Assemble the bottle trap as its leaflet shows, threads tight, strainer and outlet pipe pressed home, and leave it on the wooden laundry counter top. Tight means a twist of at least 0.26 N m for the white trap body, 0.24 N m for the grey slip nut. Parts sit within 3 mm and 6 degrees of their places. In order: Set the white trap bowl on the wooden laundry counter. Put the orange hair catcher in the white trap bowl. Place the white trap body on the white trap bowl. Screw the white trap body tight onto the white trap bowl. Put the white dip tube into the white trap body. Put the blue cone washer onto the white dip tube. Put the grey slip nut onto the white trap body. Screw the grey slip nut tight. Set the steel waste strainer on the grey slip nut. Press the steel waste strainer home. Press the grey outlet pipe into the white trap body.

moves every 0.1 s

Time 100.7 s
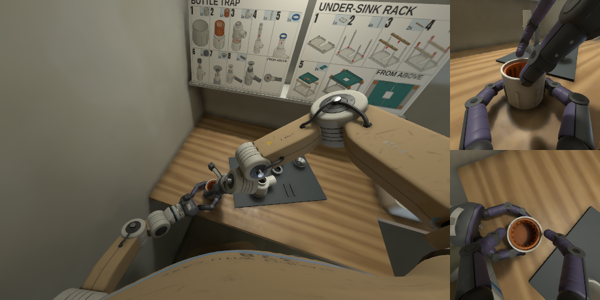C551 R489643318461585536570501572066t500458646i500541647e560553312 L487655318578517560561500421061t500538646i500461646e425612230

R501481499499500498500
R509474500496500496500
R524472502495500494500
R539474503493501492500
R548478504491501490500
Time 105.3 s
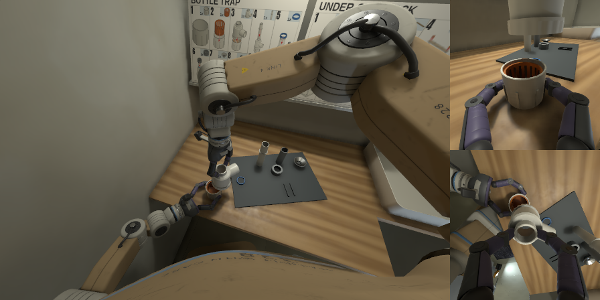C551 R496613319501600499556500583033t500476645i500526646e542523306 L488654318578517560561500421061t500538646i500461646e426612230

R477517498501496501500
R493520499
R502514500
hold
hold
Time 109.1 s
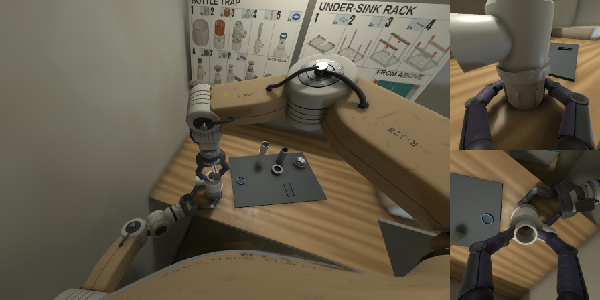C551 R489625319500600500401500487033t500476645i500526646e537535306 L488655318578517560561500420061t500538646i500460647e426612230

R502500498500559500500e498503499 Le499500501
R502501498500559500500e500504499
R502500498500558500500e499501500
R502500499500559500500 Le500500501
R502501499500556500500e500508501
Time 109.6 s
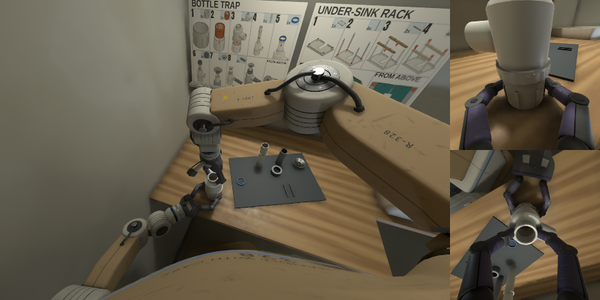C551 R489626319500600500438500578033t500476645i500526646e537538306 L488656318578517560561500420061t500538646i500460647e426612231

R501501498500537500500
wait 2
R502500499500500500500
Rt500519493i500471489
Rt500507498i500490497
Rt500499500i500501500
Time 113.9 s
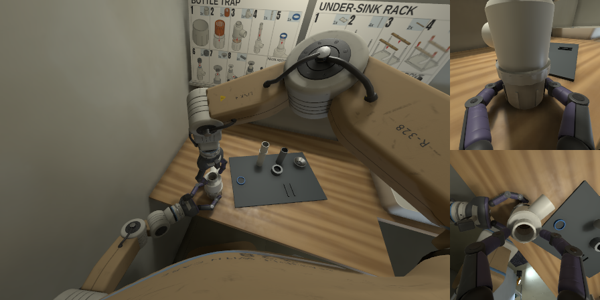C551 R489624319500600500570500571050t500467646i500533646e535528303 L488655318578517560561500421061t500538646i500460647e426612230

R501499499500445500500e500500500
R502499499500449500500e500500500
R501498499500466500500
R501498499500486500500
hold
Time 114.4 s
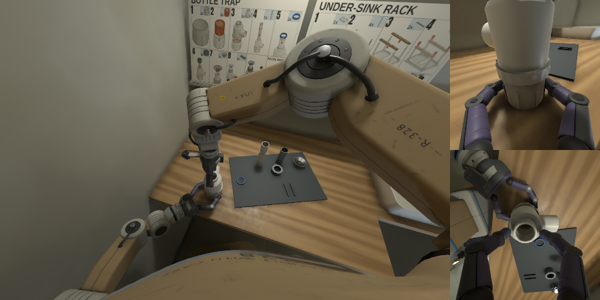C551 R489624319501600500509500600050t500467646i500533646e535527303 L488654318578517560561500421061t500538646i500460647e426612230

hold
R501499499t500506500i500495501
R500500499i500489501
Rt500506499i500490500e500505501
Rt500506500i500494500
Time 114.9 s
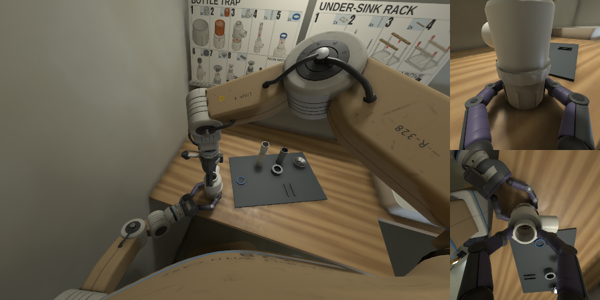C551 R489625319501600500509500600037t500472646i500526647e534528303 L488654318578517560561500421061t500538646i500460647e426612230

Rt500506498i500492497
R501499499500503500500t500516495i500477492
R500499499500522500500t500524490i500464483
R500498499500542500500t500524490
R501498499500553500500t500524490i500465484
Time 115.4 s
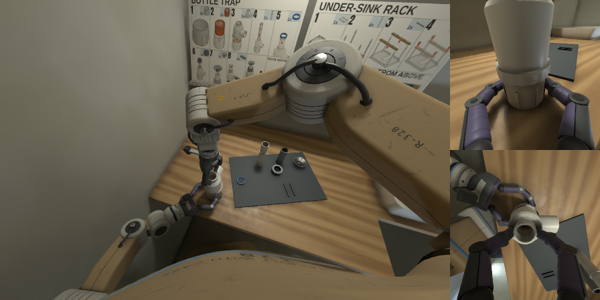C551 R488625319501600500545500589033t500475646i500525646e535531304 L488654318578517560561500420061t500538646i500460647e426612230

R502499499500556500500t500524491
R502499499501556500500
R501498499501557500500e501508502
R501498499500556500500e500504501
R501499499500555500500e499500501
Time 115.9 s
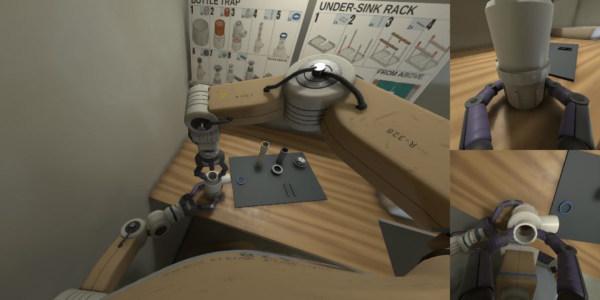C551 R488625319500600500599500512033t500475646i500525646e536535305 L488654318578517560561500420061t500538646i500460647e426612230

R501499499500556500500e499499501
R501498499501556500500e499500499
R502499499501556500500e500500500
R502499499500555500500
R501498498500555500500e499501501
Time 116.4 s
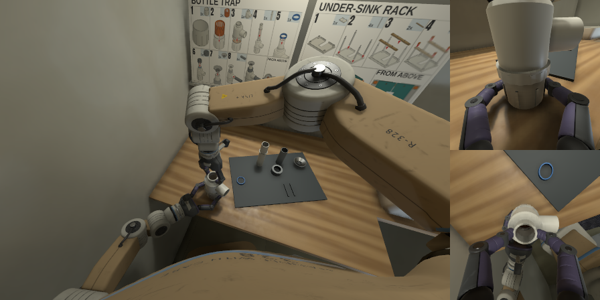C551 R488625319500600500572500431033t500475646i500525646e536536305 L488655318578517560561500420061t500538646i500460647e426612230

R501499498500557500500e498498499
R501499499500557500500
R501498499500556500500e499501501
R502499499500556500500e499499499
R502498499500555500500e500500499
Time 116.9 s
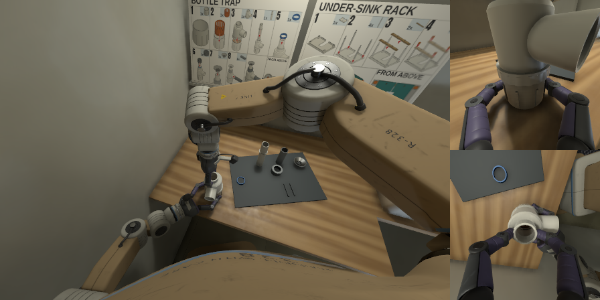C551 R488626319500600500473500404033t500475646i500525646e536536305 L488655318578517560561500420061t500538646i500461647e426612230

R502498499500556500500e500502499
R501499499500557500500e499501501
R501498498500556500500e499499499
R501498498500555500500e499499500
R502499499500555500500e500501500
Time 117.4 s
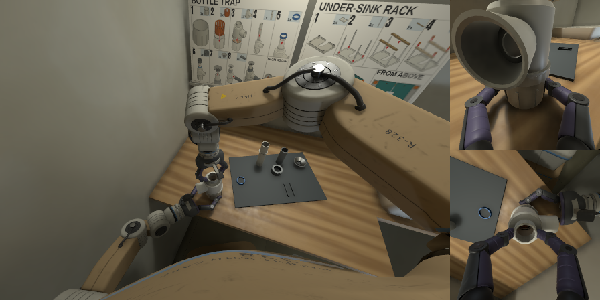C551 R488625319500600500408500461033t500475646i500525646e536536305 L488655318578517560561500420061t500538646i500461647e426612230

R502499499500556500500e500501500
R502498499500556500500e500500501
R501498498500556500500e499499500
R501499499501555500500e499500500
R501499499501555500500t500523491i500466485
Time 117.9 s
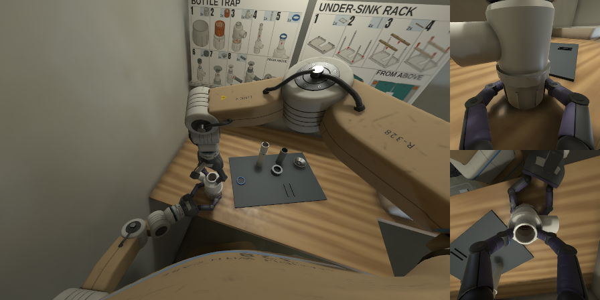C551 R488626319500600501422500562033t500475646i500525646e536536305 L488655318578517560561500420061t500538646i500460647e426612230

R501498499500556500500e500507500
R501498499500553500500e499502501
R501499498500533500500 Le500499503
R502498498500513500500
hold
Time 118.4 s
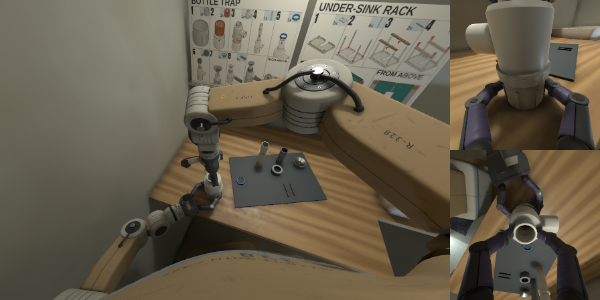C551 R488626319500600500471500596033t500475646i500525646e536537305 L488655318578517560561500420061t500538646i500460647e426612230

hold
R501498499t500518494i500473490
Rt500506499i500490498
Rt500499500i500501500
R501498499t500497500i500503500
R501498499t500495500i500505500
Rt500493500i500506500
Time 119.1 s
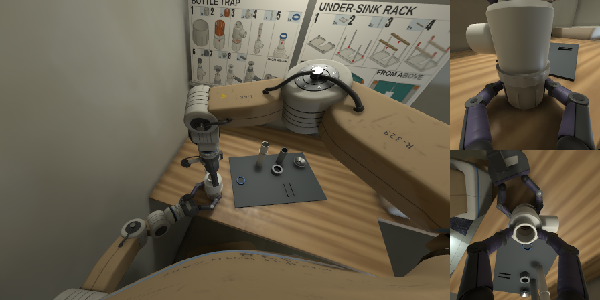C551 R488625319501600500471500596042t500470646i500529647e536537305 L488655318578517560561500421061t500538646i500460647e426612230

Rt500496500
Ri500502500
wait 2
R501498499500497500500
R501498499500479500500
R501498499500458500500
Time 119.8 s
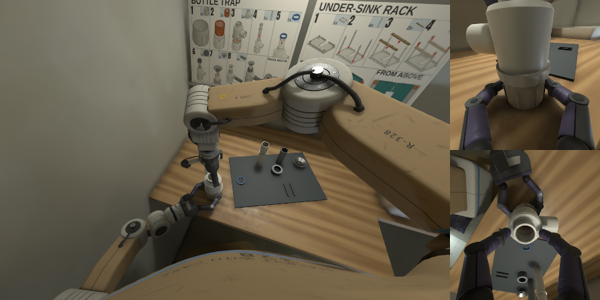C551 R488625319501600500461500592049t500467646i500532647e536536305 L488655318578517560561500421061t500538646i500460647e426612230

R502498498500446500500
R502498499500444501500
R501499499500444501500e496487496
R501499499500446500500e497489497
R501498498500445500500e498496498
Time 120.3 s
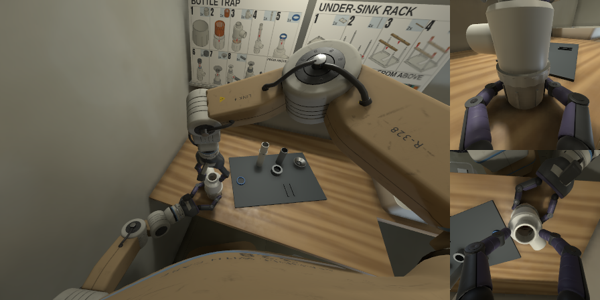C551 R488625319500600500402500519049t500467646i500532647e535530304 L488655318578517560561500421061t500538646i500460647e426612230

R501498499500445500500
R502498499500445500500e498501499
R502499499500445500500
R501499499500445500500e498501499
R501499499500444500500e498502499
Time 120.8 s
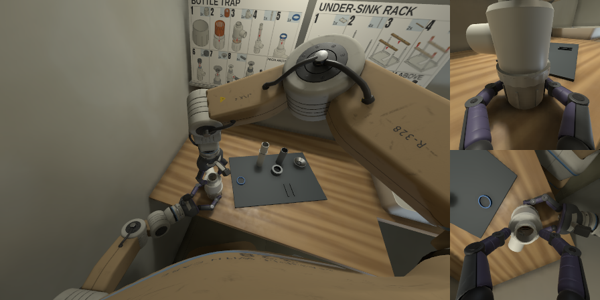C551 R488625319500600500429500430049t500467646i500532647e535529303 L488655318578517560561500421061t500538646i500460647e426612230

R501498499500444500500e501503501
R502498499500444500500e500500500
R502499499500444500500e500499500
R501499499500444500500e499502500
R501499499500444500500e499503500
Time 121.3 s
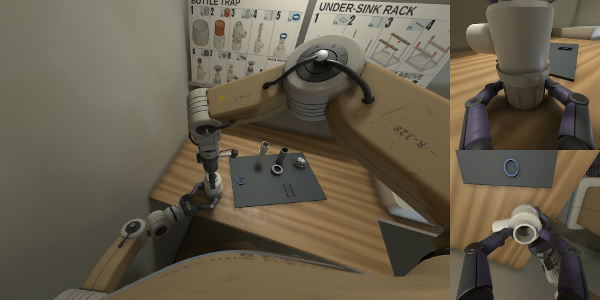C551 R488625319500600500519500402049t500467646i500532647e535530304 L488655318578517560561500421061t500538646i500460647e426612230

R501499499500444500500e500500500 Lt500478496i500535490
R501498499500445500500e500500500
R501498499500444500500e501501501
R501498499500444500500e499502500
R502499499500445500500e500499500
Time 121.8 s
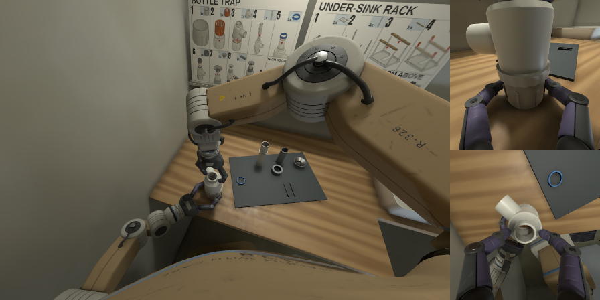C551 R488625319501600500592499461049t500467646i500532647e535530304 L488655318578517560561500421061t500538646i500461646e426612230

R501499499500443500500e500499500
R501499499500445500500e501501501
R501498499500444500500e501502501
R501498499500444500500e501501501
R501498499500444500500e500499500
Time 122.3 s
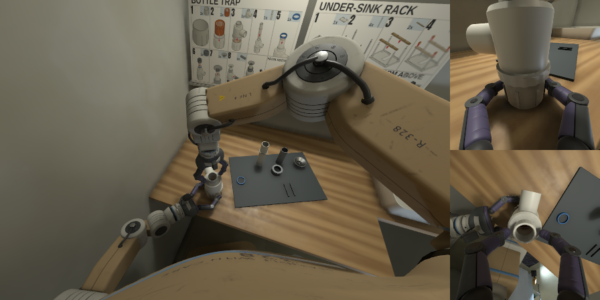C551 R488625319501600500583499555049t500467646i500532647e535530304 L488654318578517560561500421061t500538646i500461646e426612230

R501499499500444500500e501500501
R502499499500445500500e500500500
R502499499500448500500e500500500
R501499498500466500500
hold
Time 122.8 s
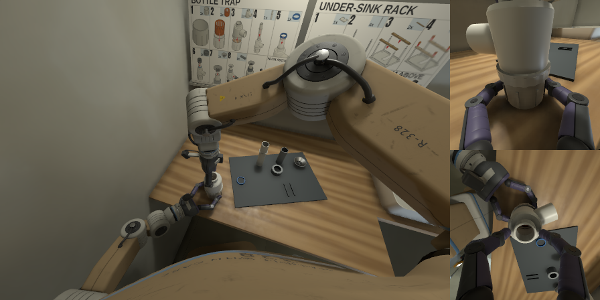C551 R488625319500600501511499599049t500467646i500532647e535529304 L488654318578517560561500421061t500538646i500461646e426612230

R501498499
R501498499500500500500
hold
R501499499t500506500i500494500
R501500499t500503499i500495499
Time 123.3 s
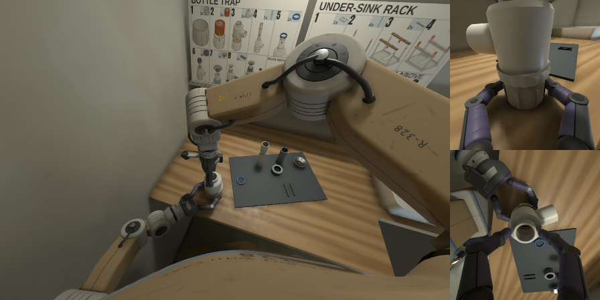C551 R488625319501600500509500600043t500470646i500530647e534529303 L488654318578517560561500421061t500538646i500461646e426612230

R502501499t500513497i500480495
Rt500504500i500495500
Rt500500501i500498500
R501500499t500512497i500480494
R501500499500504500500t500525490i500464483
R501500499500522500500t500531486i500457477
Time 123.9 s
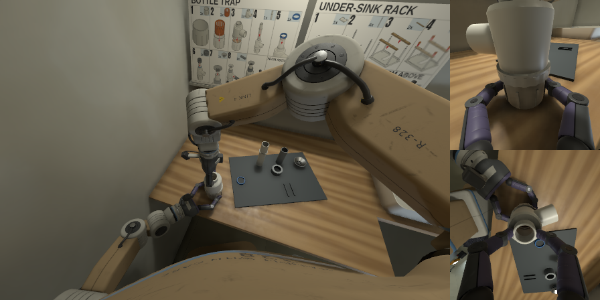C551 R488625319501600500511500599034t500474645i500524646e534529304 L488654318578517560561500421061t500538646i500461646e426612230

R501500499500542501500
R502499499500553501500t500531486i500457477
R502499499500555500500
R501499499500555500500
R501499499500556500500e500507500
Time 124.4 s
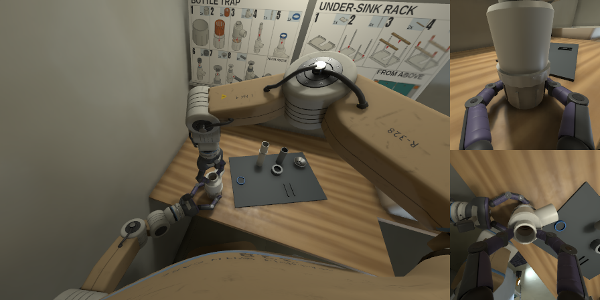C551 R488625319500600500582500557033t500475645i500524645e536535305 L488654318578517560561500420061t500538646i500461646e426612230

R501499499500555500500 Le500499502
R501499499500556500500e499501500
R501500499500555500500e499500499
R502499499501556500500e499498500
R501499499500556500500e499501499 Le500499502
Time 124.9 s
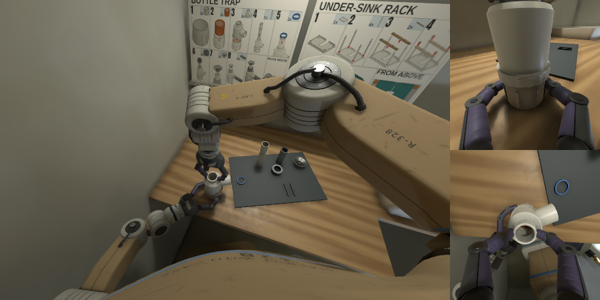C551 R488626319500600500593500463033t500475645i500524646e536536305 L488655318578517560561500420061t500538646i500461646e426612230

R501499499500556500500e499500500
R501500498500556500500e499501499
R502499499500555500500e500500500
R502499500500556500500e499500500
R502499499500556500500e500502500
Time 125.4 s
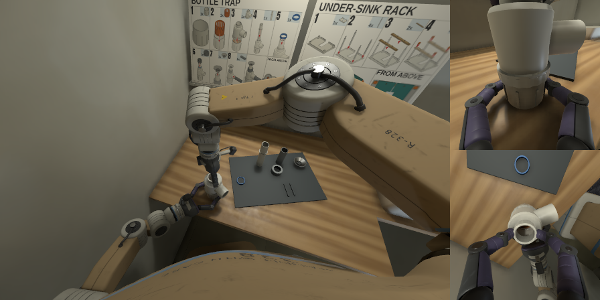C551 R488626319500600500521500402033t500475645i500524645e536536305 L488655318578517560561500420061t500538646i500461646e426612230

R501499499500556500500e499501500 Lt500479495i500534490
R501499499500556500500e499500499
R501499499501557500500e499500500
R502499499501556500500e500502501
R502499499500556500500e500503500
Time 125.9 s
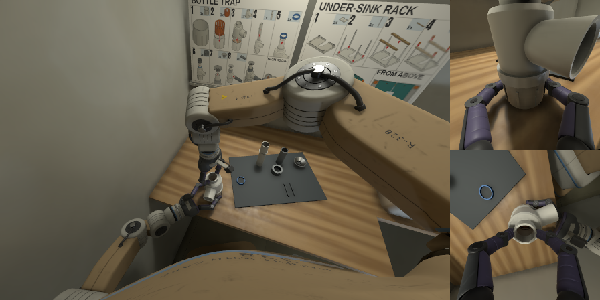C551 R488626319500600500430500429033t500475645i500524645e536536305 L488655318578517560561500420061t500538646i500461646e426612230

R502499499500555500500e499500500
R501499499500555500500e499501499
R501499499500556500500e499501499
R501499499500556500500e498498499
R502499499500556500500
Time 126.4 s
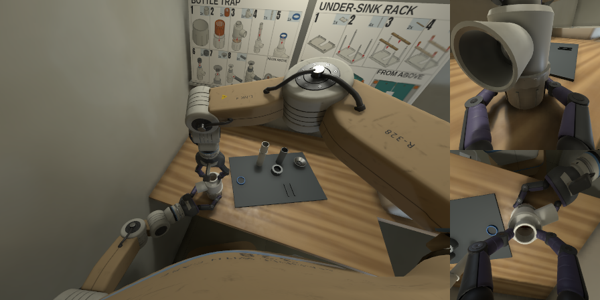C551 R488626319500600500402500519033t500475645i500524645e536536305 L488655318578517560561500420061t500538646i500461646e426612230

R502499498500555500500e500502501
R502499499500555500500e500501499
R501499499500555500500e499501499
R501499499500553500500
R501499499500535500500
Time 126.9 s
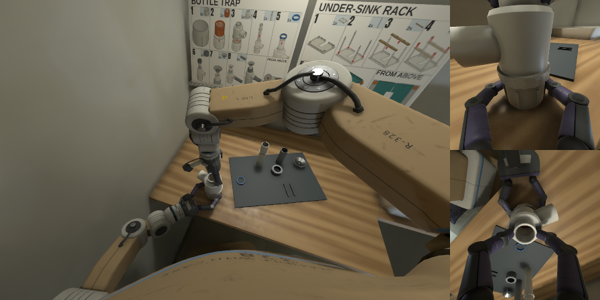C551 R488626319500600500460500592033t500475645i500524646e536538305 L488655318578517560561500420061t500538646i500461646e426612230

hold
hold
R501499498500500500500
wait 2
Rt500523491i500466485 Lt500483497i500526494
Rt500508498i500487497 Lt500494499i500509499
Rt500499500i500501500 Lt500501500i500499500
R502498499t500497500i500503500 Lt500503500i500497500
Rt500496500i500504500 Lt500505500i500496500
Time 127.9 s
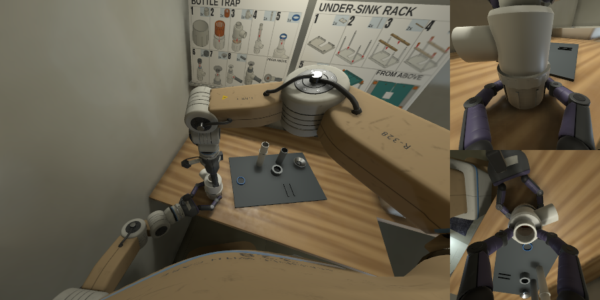C551 R488626319500600500471500596037t500473645i500526646e536539305 L488655318578517560561500420065t500540646i500459646e426612230

R501499499t500494500i500506500 Lt500508500i500493500
Rt500496501 Li500495500
Lt500503500
Ri500501501
hold
R502498499500497500500
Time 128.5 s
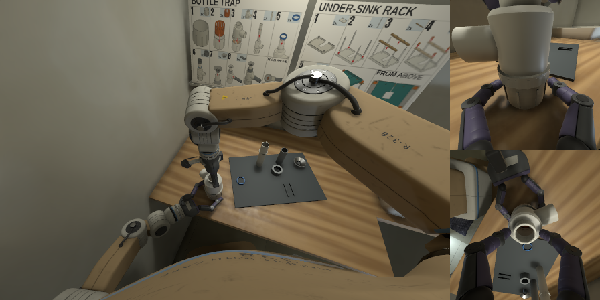C551 R488626319500600500471500596049t500467646i500533646e536539305 L488655318578517560561500421078t500548646i500453646e426612230

R501498499500479500500
R501498499500458500500 L502499500
R501498499500446500500e497487499 L507499504501500498500
R502498499500444500500 L514499509502500497500
R502498499500445500500 L518498513503500496500
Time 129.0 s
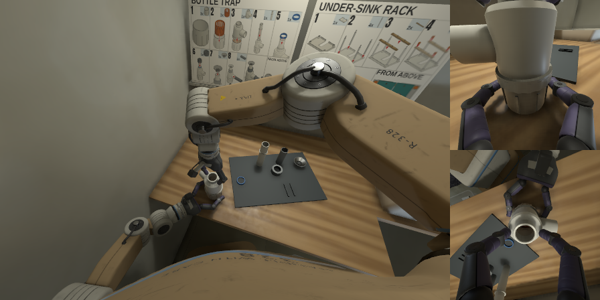C551 R489626319501600500417501556049t500467646i500532647e535534305 L490655320579514560561500421078t500548646i500453646e427612233

R501499499500445500500 L518499514503500496500
R501499499500444500500 L517499513503500497500
R501498498500448500500e499495499 L515499512503500497500
R501498499500466501500 L510499507
L505499502
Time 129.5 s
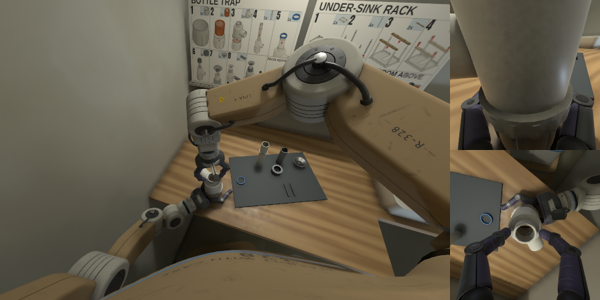C551 R488626319500600500404500472049t500467646i500532647e535530304 L498655326579506561561500420078t500548646i500453646e431609246

R501499499500498500500
hold
R501499499500497500500 Lt500494500i500505500
R502499499500479500500e501502501
R502498499500458500500e501502501 Li500505500
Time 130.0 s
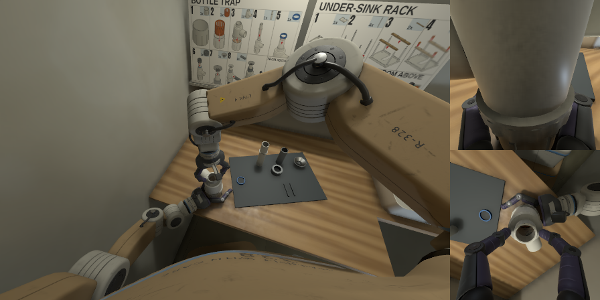C551 R489626319500600500408500461049t500467646i500532647e535530304 L498655326579507560561500420071t500543646i500456646e432609246

R501498499500446500500 Lt500495500i500505500
R500499499500445500500e498500499 Li500505500
R501499498500444500500e498503499 Lt500495500i500505500
R501498498500444500500 Lt500495500i500505500
R501498499500445500500e500499500 Lt500495500i500505500
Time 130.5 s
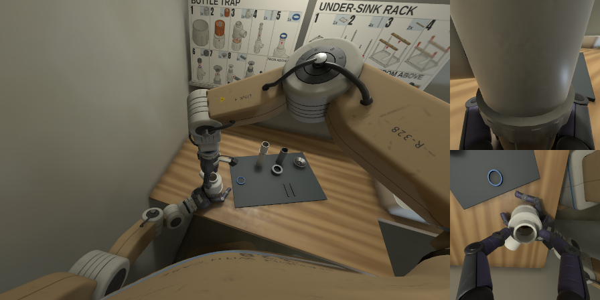C551 R489626319500600500480500402049t500467646i500532647e535530304 L498655326579507560561500420057t500537646i500463646e432609246

R501499499500444500500e499503500 Lt500495500i500505500
R501499499500445500500e499504500 Lt500495500i500505500
R501498499500445500500e498500499 Lt500495500i500505500
R501499499500444500500e500499500 Lt500495500i500505500
R501499499500445500500e501501501 Lt500495500i500505500
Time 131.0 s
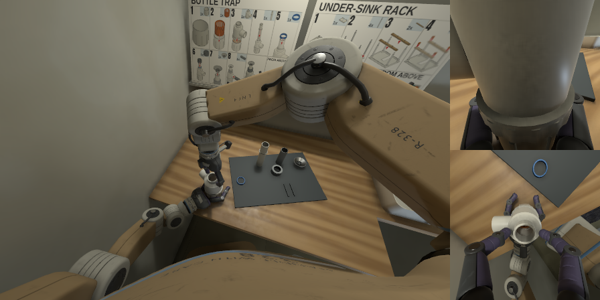C551 R488626319501600500571499429049t500467646i500532647e534530303 L498655326579507560561500420042t500529646i500470647e432609246

R501499499500444500500e499503500 Lt500501500i500505500
R501498499500444500500 Lt500502500i500505500
R501498499500444500500e500498500 Li500505500
R501498499500444501500e500502500 Li500505500
R501499499500445501500e501504501 Li500505500
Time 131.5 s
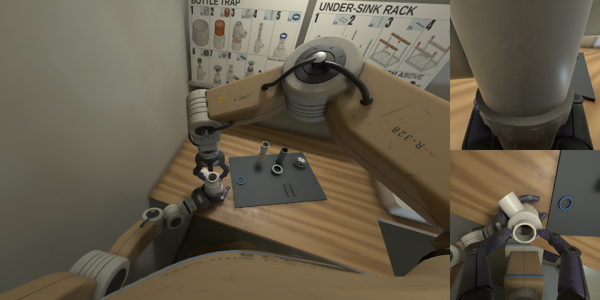C551 R489625319501600500598499520049t500467646i500532647e534530303 L498655326579507560561500420035t500529646i500477647e432609246

R501499499500445500500e501501501 Li500505500
R501499499500444500500e501501501 Lt500495499i500507498
R501498499500444500500e501501501 Lt500482494i500523490
R501498499500444500500 Lt500472489i500535480
R502499499500448500500e500499500 Lt500474488i500533479
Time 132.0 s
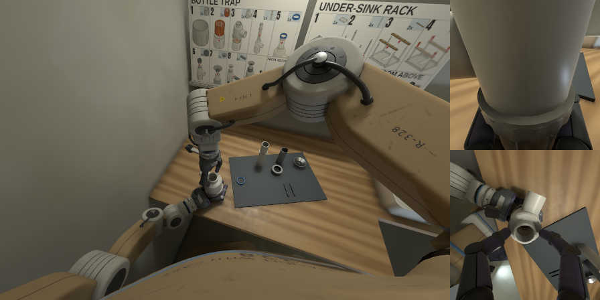C551 R488625319500600500538500592049t500467646i500532647e534529303 L498655326579507560561500420003t500516642i500496639e431609246

R501499498500466500500 Lt500481492i500520489
R501499499500487500500 Lt500483493i500513496
Li500513497
R501498499500500500500 Li500514495
Rt500506500i500494500 Lt500485494i500517492
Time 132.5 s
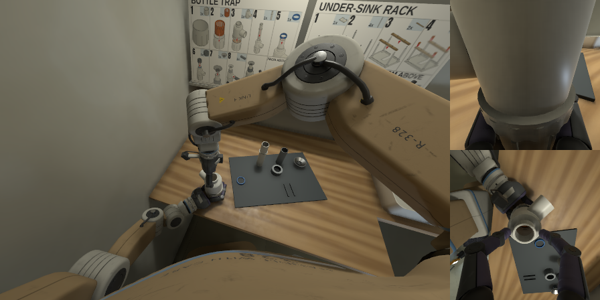C551 R488625319500600500509500600048t500468646i500532647e534529303 L498655326579507560561500420000t500513640i500498638e432609246

R502500498t500510500
Rt500505500i500494500
Rt500499500i500494500
R501500499t500507498i500489497 Lt500484492i500516493
Rt500520493i500473490
R501500498500503500500t500531487i500461480
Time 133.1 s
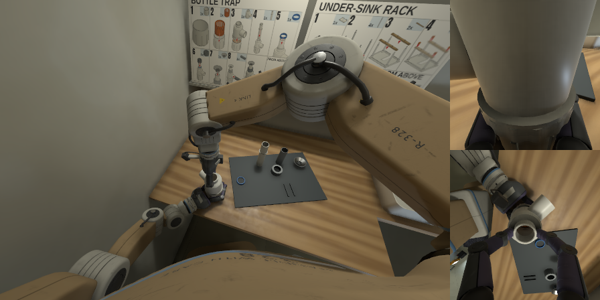C551 R488626319500600500509500600036t500473646i500526647e534529303 L498655326579507560561500420000t500514641i500498638e432609246

R502500499500522500500t500531487i500459479
R502500499500543500500
R501500499500554500500t500528488i500460481
R501500499501557500500i500461481
R501500499501557500500t500527489i500462482 Lt500483492i500515494
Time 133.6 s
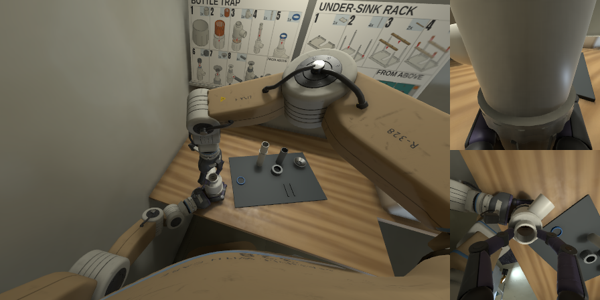C551 R488626318500600500570500571033t500475645i500525646e536534305 L498655326579507560561500420000t500514641i500498638e432609246

R502500499500556500500t500526489e502510500
R502500499500556500500i500463482e500503500
R502500499500556500500
R501500499500557500500e499501501
R501500499500554500500
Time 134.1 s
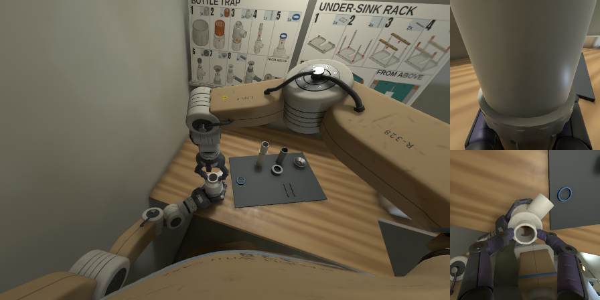C551 R489626319500600500598500480033t500475645i500525646e536536305 L498655326580507560560500420000t500514641i500498639e431609246

R501500498501535499500e497501499
Le500500500
R502499499500503500500
hold
R502500499
